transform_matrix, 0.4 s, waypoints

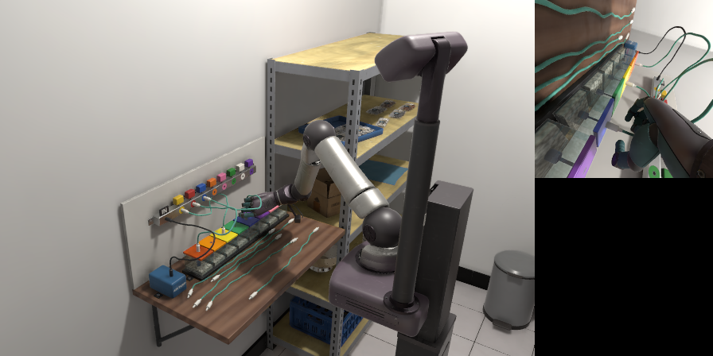R 665 -154 979, 91 -3 -40, 4 100 2, 23, tips 17 21 109, 16 74 111, 7 44 74, -10 41 66, -21 39 59. Base. Camera -328 1153 1854, 51 -76 -41, -83 -56 0
matrix: -0.404 0.037 0.914 0.665 0.030 0.999 -0.027 -0.154 -0.914 0.017 -0.404 0.979; gripper: 0.023; thumb: 0.017 0.021 0.109; index: 0.016 0.074 0.111; middle: 0.007 0.044 0.074; ring: -0.010 0.041 0.066; little: -0.021 0.039 0.059
base: 0.000 0.000 0.000

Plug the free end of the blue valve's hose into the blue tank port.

matrix: -0.568 0.090 0.818 0.638 0.106 0.994 -0.036 -0.152 -0.817 0.066 -0.573 0.994; gripper: 0.050; thumb: 0.017 0.002 0.124; index: 0.015 0.092 0.126; middle: 0.007 0.044 0.075; little: -0.021 0.039 0.060
